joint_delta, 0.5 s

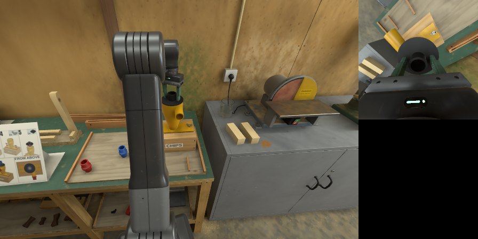R joints 13 36 57 0 87 30, 603 -193 338, 0 0 -100, 68 74 0, 62. Torso joints 494. Base. Camera -85 -26 729, 76 -23 -61, -29 -96 0

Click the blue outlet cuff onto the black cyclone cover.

R448451509501539542500 B500500500
